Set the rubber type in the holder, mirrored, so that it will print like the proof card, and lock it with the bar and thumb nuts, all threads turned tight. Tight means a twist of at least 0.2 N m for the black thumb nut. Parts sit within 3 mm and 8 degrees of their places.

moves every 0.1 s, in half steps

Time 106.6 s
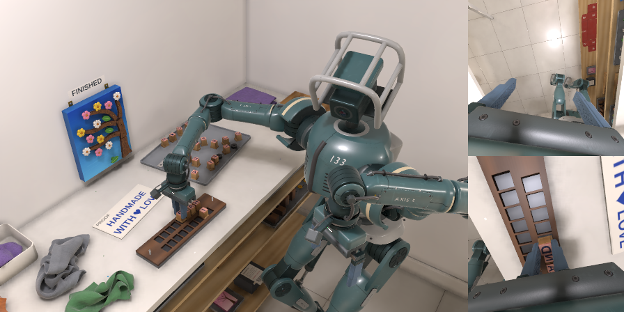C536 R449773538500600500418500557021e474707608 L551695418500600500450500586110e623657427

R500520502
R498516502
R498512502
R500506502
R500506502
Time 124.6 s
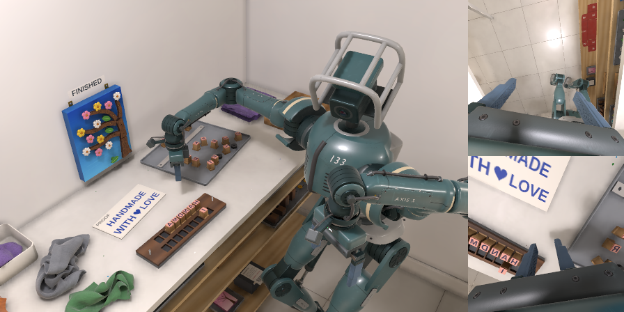C536 R443761580500600499488501599033e492705638 L551695418500600500450500586110e623657427

R507498634502564500500
R507498636502564500500
R507502636500564500500
R506512626500558500500e561508536
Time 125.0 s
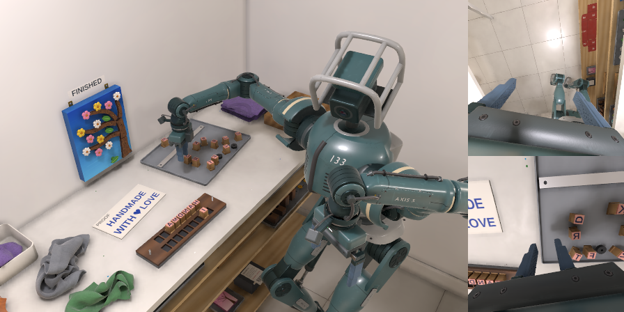C536 R444761609500600500534500594033e508706650 L551695418500600500450500586110e623657427

R506524608500544500500e549512526 Le498504500
R505532578500526498500
R501532542502512500500
R501528516
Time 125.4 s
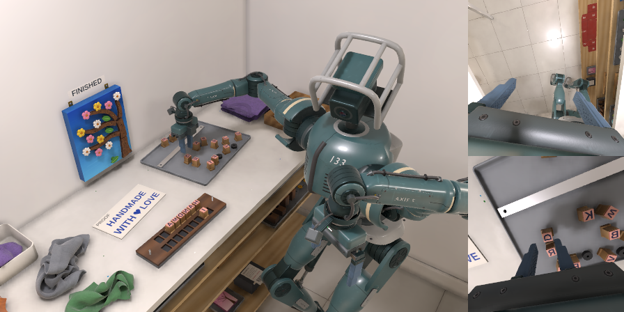C536 R445766625500600499555501584033e515708654 L551694418500600500450500586110e623657427

R500516504
hold
R500502500
hold
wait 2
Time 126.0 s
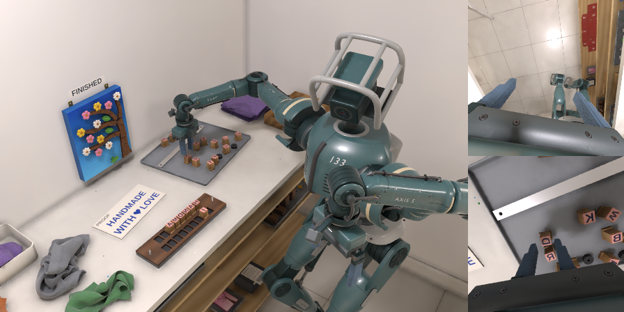C536 R445769627500600500555500584033e515708654 L551695418500600500450500586110e623657427

R498510498
R498522498500502500500
R500534500
R500540500
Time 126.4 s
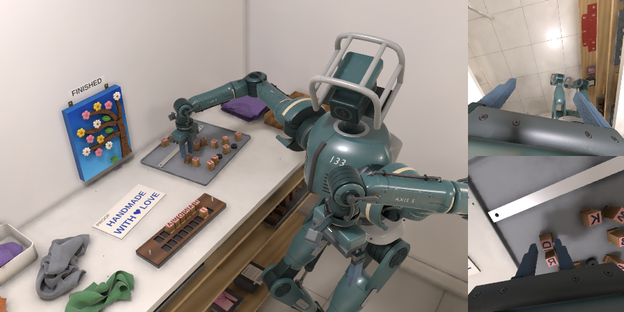C536 R445774626500600500556500583033e515708653 L551695418500600500450500586110e623657427

R500532500
R500520500
hold
R500502500
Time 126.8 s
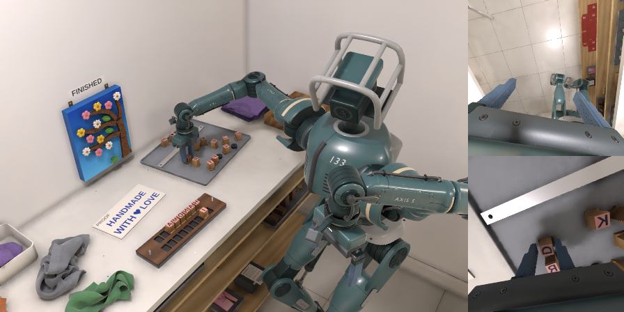C536 R445778626500600500556500583033e514708653 L551695418500600500450500586110e623657427

R500500500500500500480
hold
hold
hold
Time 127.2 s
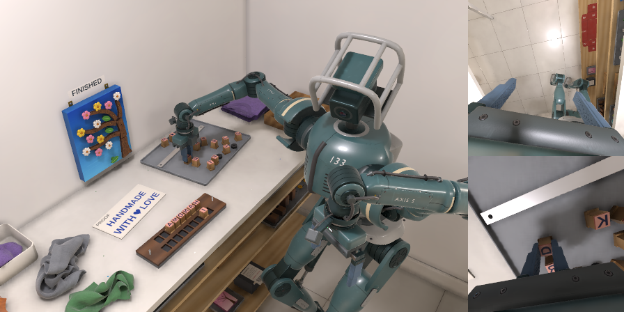C536 R445778626500600500556500583021e514708653 L551695418500600500450500586110e623657427

hold
hold
R500482500
R500462500498500500490
R500440496
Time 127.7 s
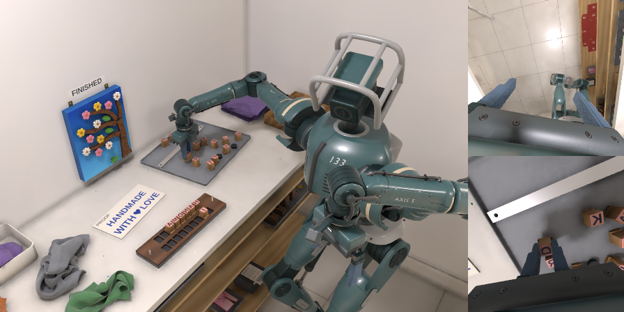C536 R445773626500600500556500583021e515707653 L551695418500600500450500586110e623657427

R500432488500498500500
R497438460502490500500
R494452428500478500500
R493470398500460498500
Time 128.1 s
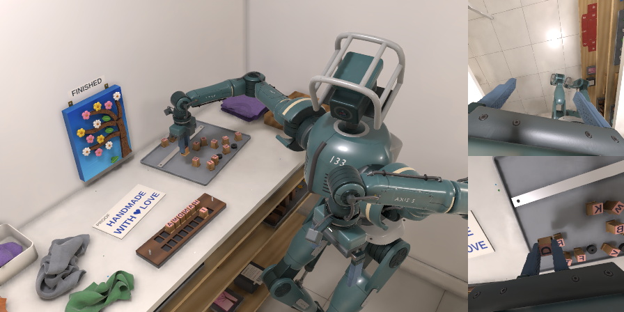C536 R444761616500600500546500589020e512707652 L551695418500600500450500586110e623657427

R490482376500446498500
R489490366500440500500
R489494364500438500500e428486444 Le500500498
R489496364500438500500
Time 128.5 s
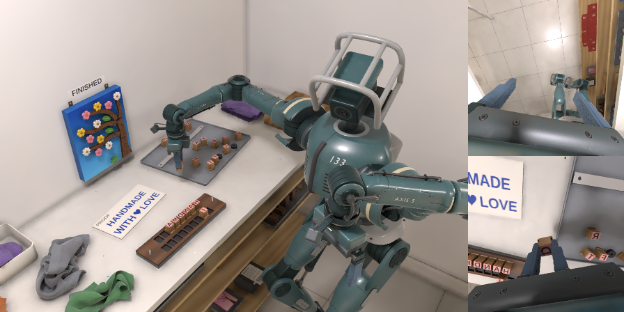C536 R442759588500600501503499600020e497706642 L551694418500600500450500586110e623657426

R487496366500438500500
R489500366498440500500
R489496366498440500500
R489496366498438500500
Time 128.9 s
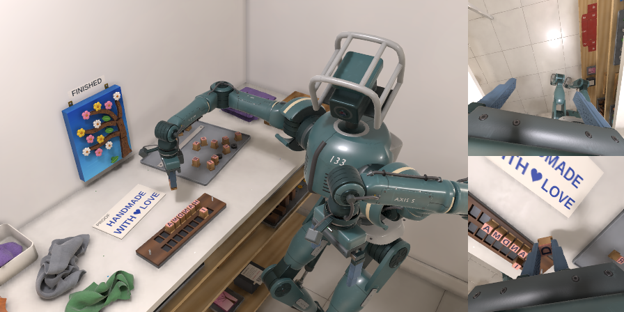C536 R440758559501600500459500591020e482703625 L551695418500600500450500586110e623657426

R489496366500438500500
R489500366500440502500e454492387
R490506370498442502500e466492391
R492518388498454502500
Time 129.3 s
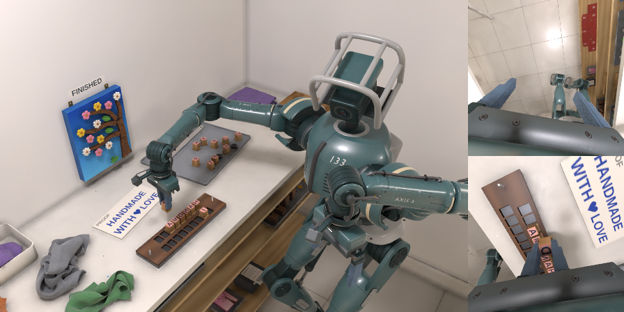C536 R438759531500600500424500565020e472702601 L551695418500600500450500586110e623657426

R493530410500470500500
R494534446500486500500
R497532476
R498522494
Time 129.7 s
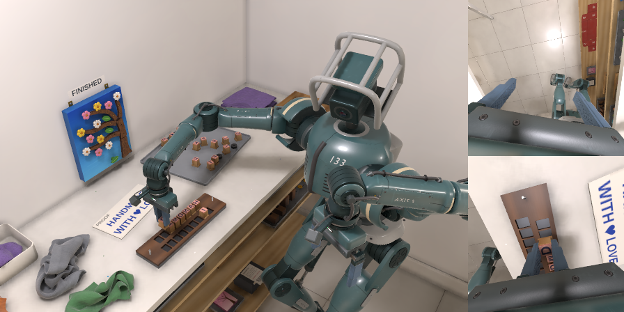C536 R437766521500600500418500558020e470705589 L551695418500600500450500586110e623657426

R500512500
R500504500
hold
hold
R500514500500498500500
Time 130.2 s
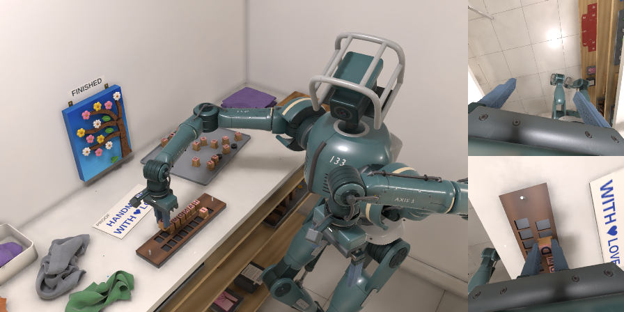C536 R437767521500600500419500558020e470705588 L551695418500600500450500586110e623657426

R500528498
R500534498
R500530500
R500526502
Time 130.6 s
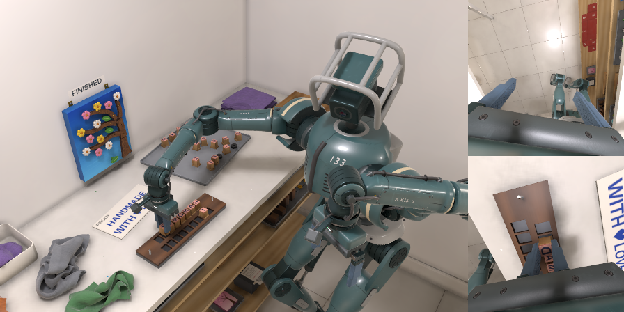C536 R437773521500600500418500557020e470708588 L551695418500600500450500586110e623657426

R498520500
R498514502
R498512502
hold
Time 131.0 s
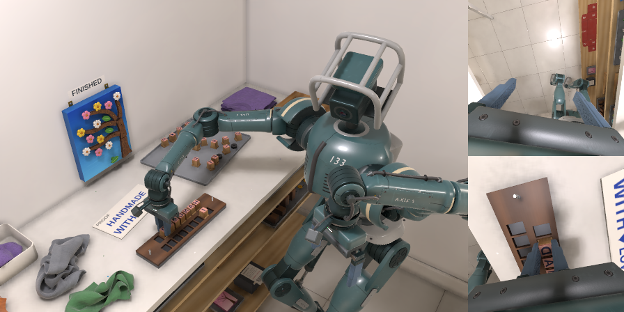C536 R437776521500600500418500557020e470710588 L551695418500600500450500586110e623657426

hold
hold
R498502500500500500512
hold
hold
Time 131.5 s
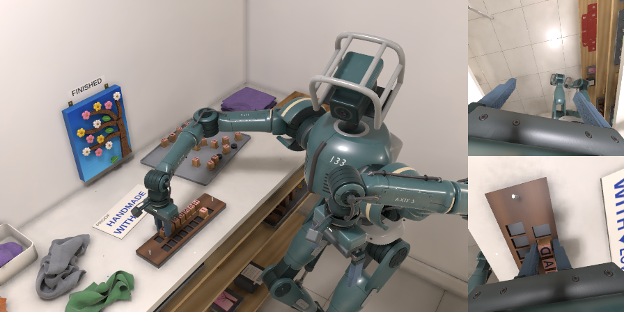C536 R437777521500600500418500557031e470710588 L551695418500600500450500586110e623657426

hold
R502490500
R502474500
R498458506
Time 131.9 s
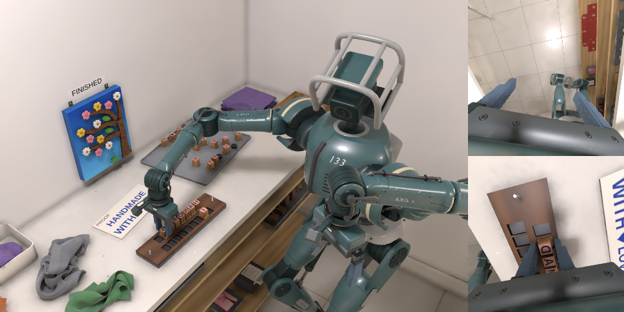C536 R437774521500600500418500557032e470709588 L551695418500600500450500586110e623657426

R497446518500498500500
R494448546500492500500
R491458580500482500500
R486474609500472500500
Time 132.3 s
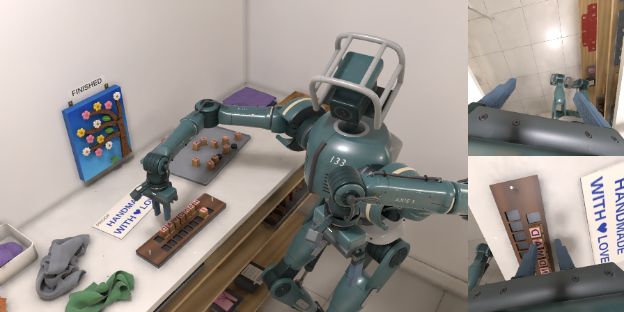C536 R435764531500600500414500552032e471705597 L551695418500600500450500586110e623657426

R482486623500462500500
R480494627500458500500
R482496629500456500500
R482498631502456498500e541498581
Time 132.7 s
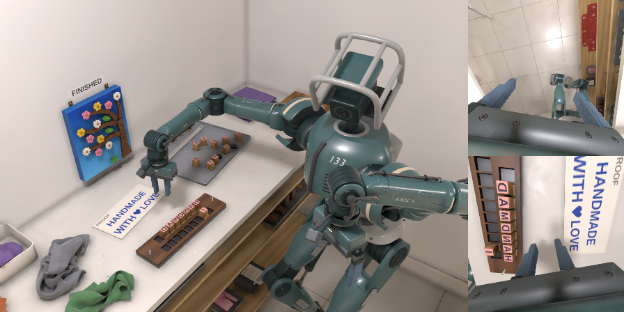C536 R432762554499600499404500529032e478705617 L551695418500600500450500586110e623657426

R482498631502456498500e540496571
R480498631502456500500e544496567
R482500631500456500500e544502561
R482498631500456500500
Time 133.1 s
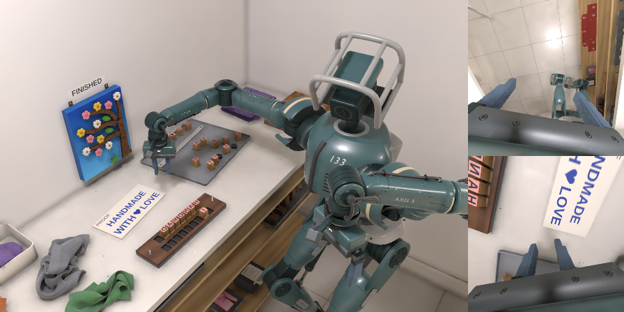C536 R428762585500600500400500493032e487704631 L551695418500600500450500586110e623657426

R482496631500456500500
R480498629502456500500
R480500629502456500500
R482498629502454500500
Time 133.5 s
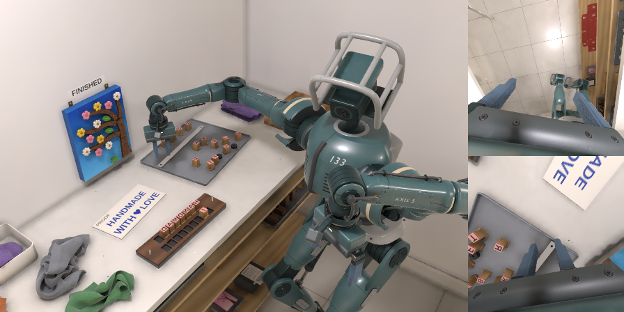C536 R423761612500600500407500462032e494705639 L551695418500600500450500586110e623657426

R482498631500454500500
R482500631500456500500
R480504629502458502500
R482514615502464502500
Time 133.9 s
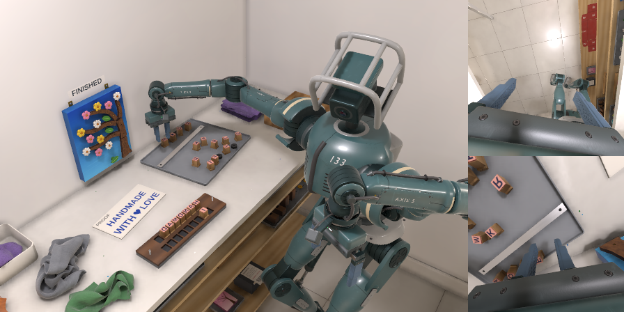C536 R420761640500600499424500435032e495706640 L551695418500600500450500586110e623657426

R485526597502474500500
R490532568502486500500
R493532534502494502500
R494526514
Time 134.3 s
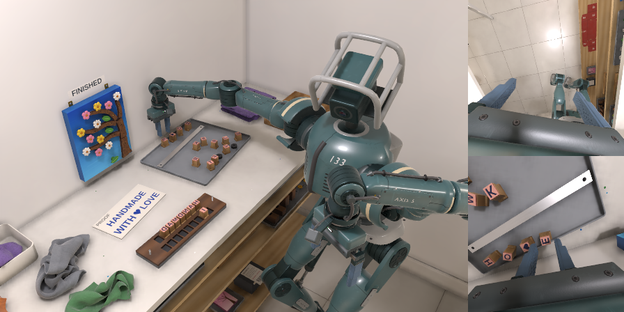C536 R418767656500600500432500427032e490708635 L551695418500600500450500586110e623657426

R496516504
hold
R500502500500500500500
hold
hold
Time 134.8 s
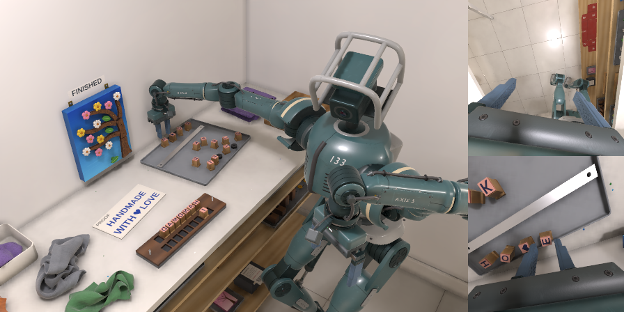C536 R417769656500600500432500426032e489709634 L551695418500600500450500586110e623657426

hold
R498510500
R498522502500498500500
R500534502
R500540500
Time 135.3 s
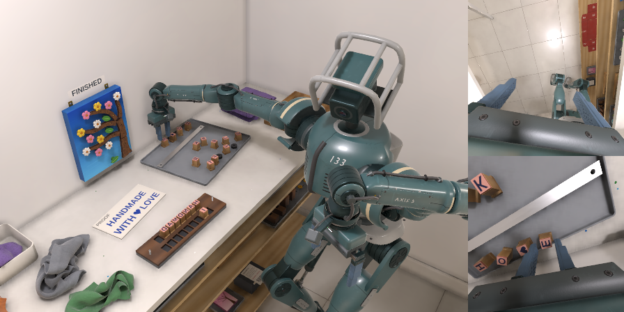C536 R417773656500600500433500426032e488710633 L551695418500600500450500586110e623657426

R500532500
R500520500
hold
hold
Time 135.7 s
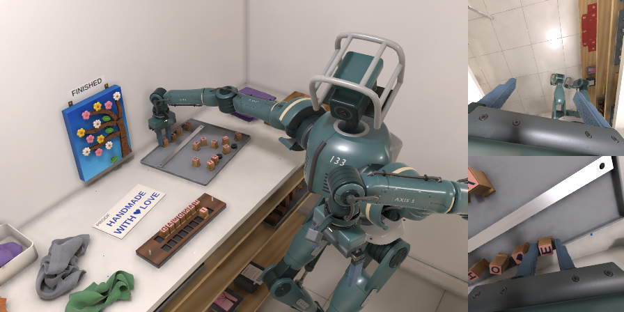C536 R417778656500600500433500426032e488712632 L551695418500600500450500586110e623657426

R500500500
R500500500500500500480
hold
hold
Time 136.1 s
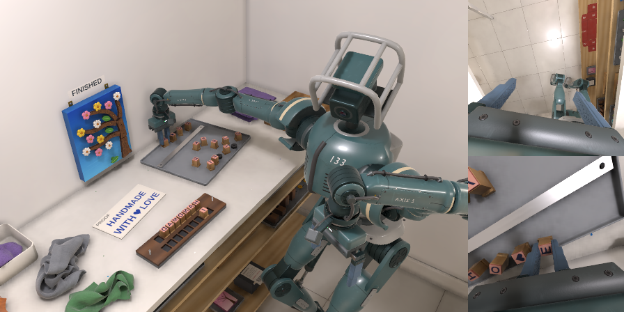C536 R417778656500600500433500426021e488712632 L551695418500600500450500586110e623657426

hold
hold
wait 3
R500484500
R500464500
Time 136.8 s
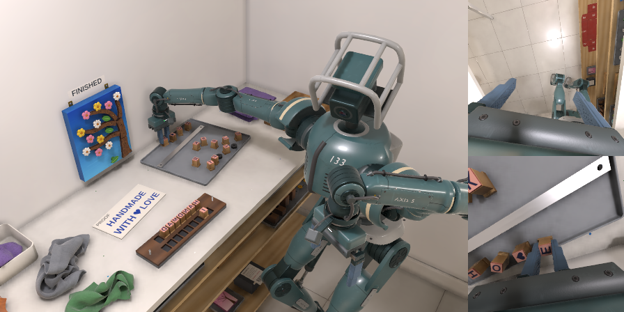C536 R417776656500600500433500426021e488712632 L551695418500600500450500586110e623657426

R502444498
R502434490500502500500
R505438466500506500500
R508452438500510500500
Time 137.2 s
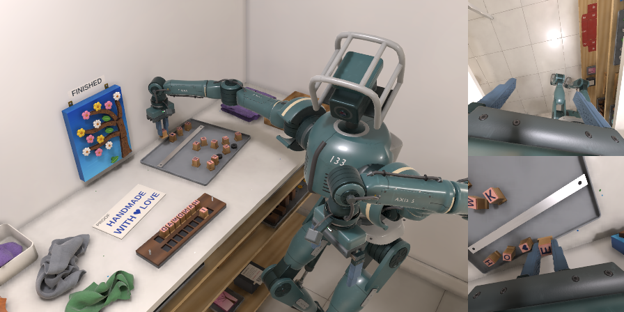C536 R418763651500600500431500428021e491707636 L551695418500600500450500586110e623657426

R511468406500520498500e525484525 Le502500500
R512480384498532498500
R514490371498540500500
R514496371498542500500
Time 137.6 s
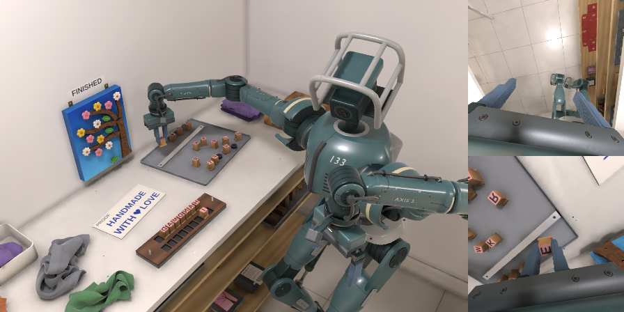C536 R421759627499600501416500446021e495705640 L551695418500600500450500586110e623657426

R514498369498542500500
R514500369498542498500
R516500369500542498500
R516498369500542500500
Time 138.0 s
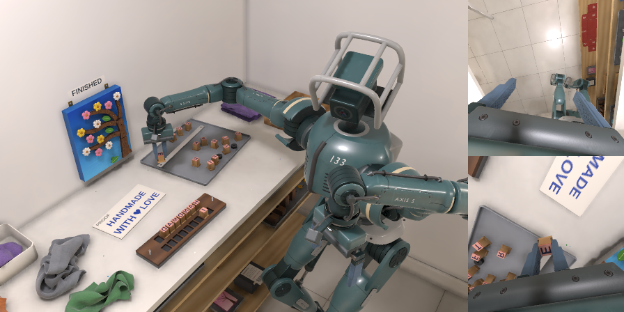C536 R423759603500600500405500470021e491705636 L551695418500600500450500586110e623657426

R514496369500542500500e464488455
R514498369498542500500e460490449
R514496369498544500500e460494443
R516498371498544500500e460498437
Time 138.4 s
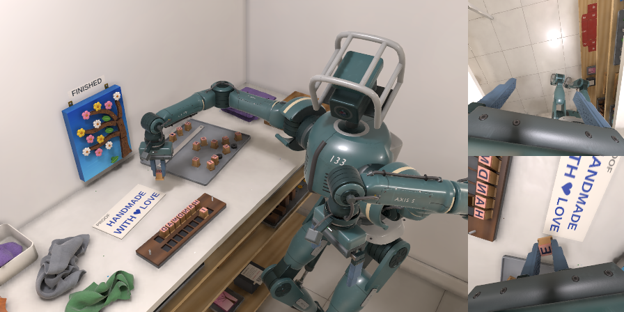C536 R427758572500600500400500504021e483703625 L551694418500600500450500586110e623657426

R514498371500542500500e459492425
R514498371500542500500
R514496371500542500500
R516496371498542500500
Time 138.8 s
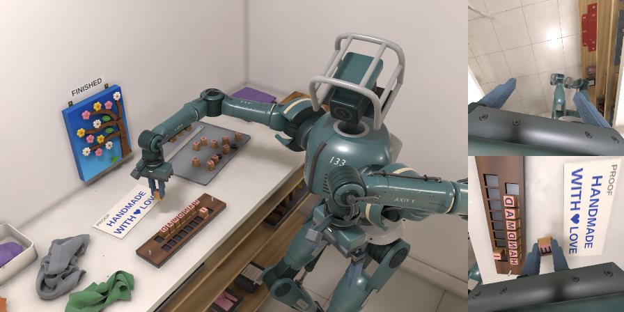C536 R430758545500600501406500534021e474702608 L551695418500600500450500586110e623657427

R516502371498540500500
R514510375500538500500
R510522394500528502500
R509530414498516502500
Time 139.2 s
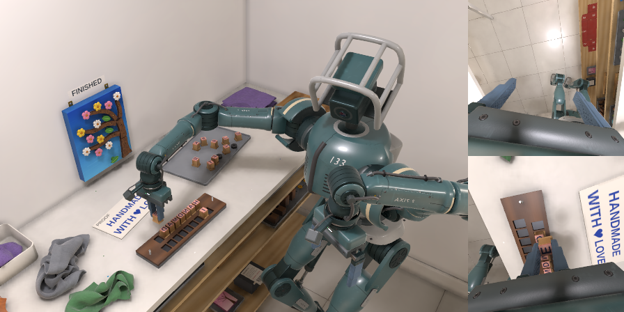C536 R433761520500600501417500555021e470703587 L551695418500600500450500586110e623657427

R506534450498508500500
R501530480
R500520496
R500512498
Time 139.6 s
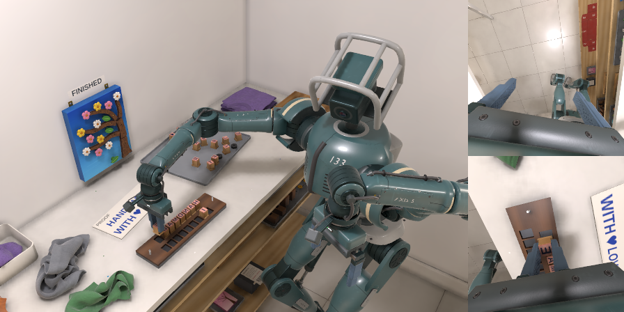C536 R433766516500600500418501557021e470706581 L551695418500600500450500586110e623657427

hold
hold
hold
R498512502
R498526502
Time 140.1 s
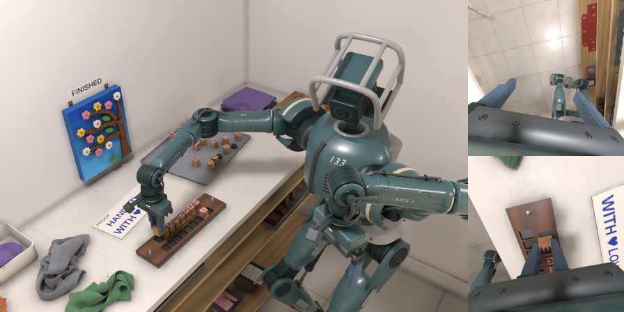C536 R433768515500600500418500557021e470706581 L551695418500600500450500586110e623657426

R498534500
R500534500
R500526500
R498520500
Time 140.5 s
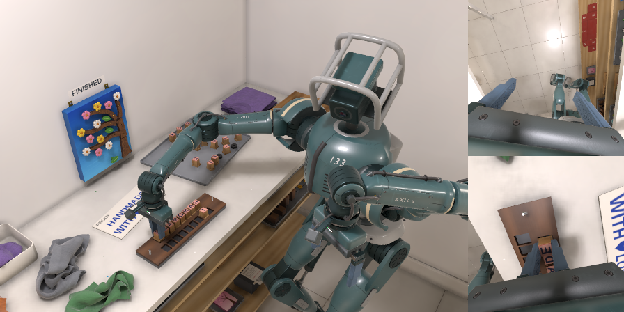C536 R433774516500600500418500557021e470710580 L551695418500600500450500586110e623657426

R498514502
R498512502
hold
hold
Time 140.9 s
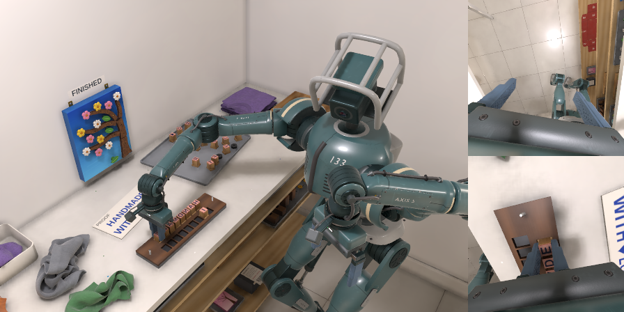C536 R433776516501600500418501557021e470711580 L551695418500600500450500586110e623657426

hold
R498504502500500502512
hold
hold
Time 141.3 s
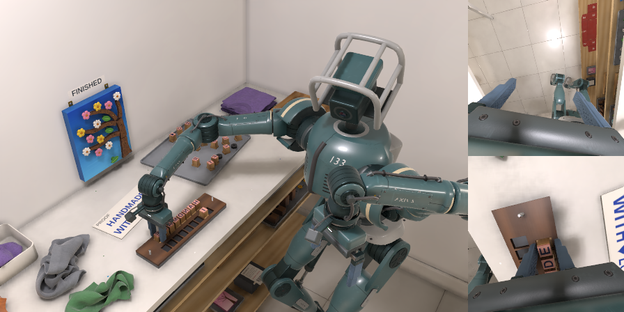C536 R433777516500600500418500557033e470711581 L551695418500600500450500586110e623657426

R500498498
R500488498
R500472500
R502454508500502500500
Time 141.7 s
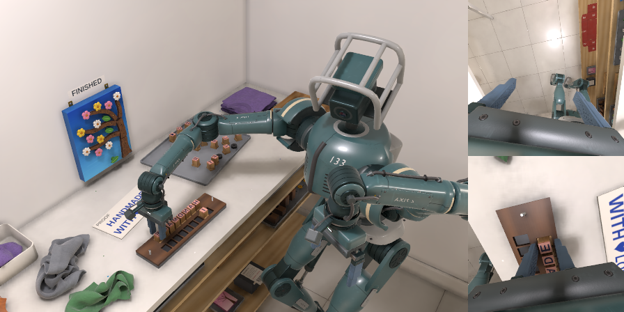C536 R433773516500600500418500557033e470710581 L551695418500600500450500586110e623657426

R505444522500504500500
R510448552500514498500
R517460589500530498500
R522476617500544500500e518482619
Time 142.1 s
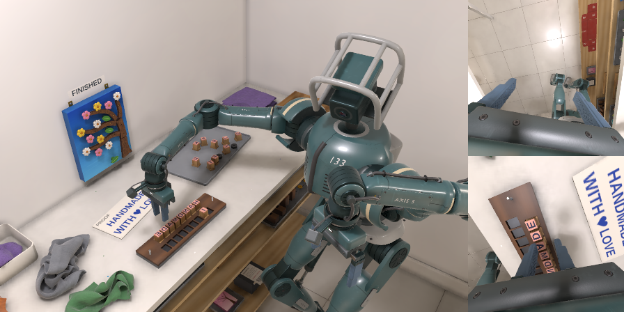C536 R435763530500600500428500569033e471705593 L551695418500600501450500586110e623657426

R524488629500556500500e528488623
R525494633500564498500e540496623
R525500637500568498500e550500616
R525500637500568498500
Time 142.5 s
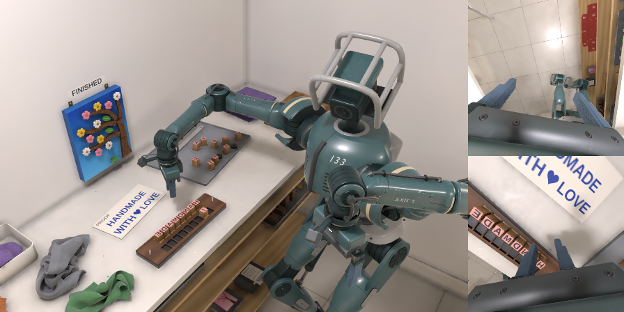C536 R440762558500600499466500594033e479703619 L551695418500600500450500586110e623657426

R527498635502566498500
R525498637502566498500
R525498635500566500500
R525498635500566500500
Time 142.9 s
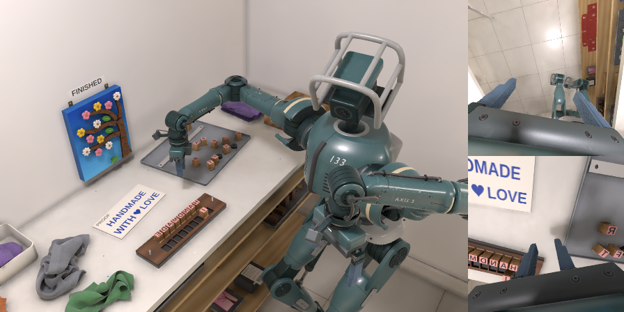C536 R446761587499600499515501599033e495705640 L551695418500600500450500586110e623657426

R525498635502564500500
R525500635502564498500
R527500635500566498500
R527498635500566500500e585512539
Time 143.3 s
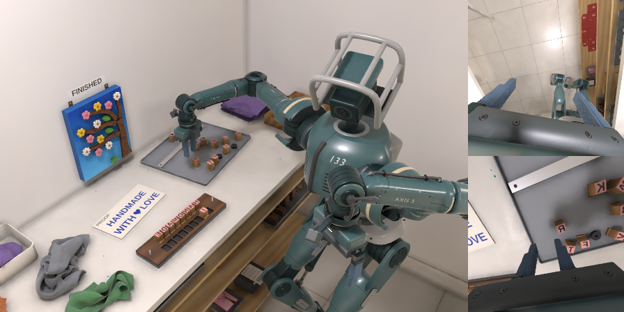C536 R451761615500600500559500581033e514707653 L551695418500600500450500586110e623657426

R525498635500564500500e577514531
R525500635500564498500e565514522
R525502633502564498500e557512516
R524512623502554500500
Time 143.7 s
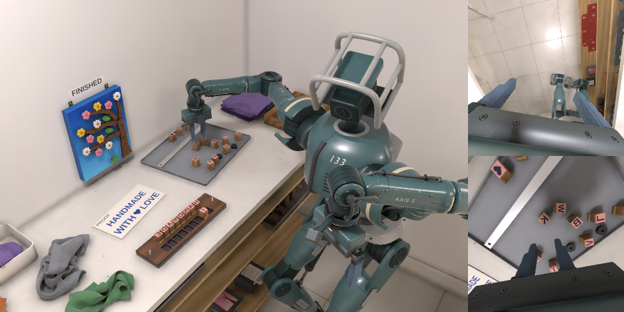C536 R456761644500600500589500545033e529710658 L551695418500600500450500586110e623657426

R522524605502536500500
R515532576502520500500
R505534540500508500500
R501528516
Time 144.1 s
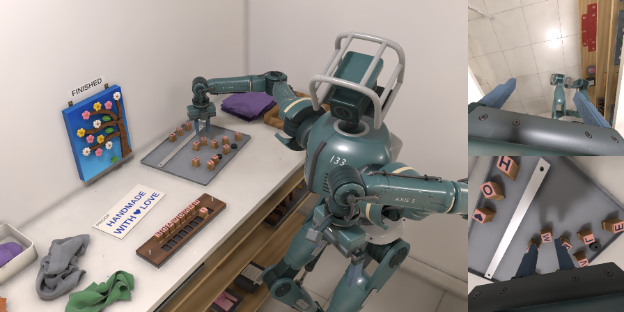C536 R459768657500600499594500533033e534710659 L551695418500600500450500586110e623657426

R500516506
R500506502
R500502500
hold
hold
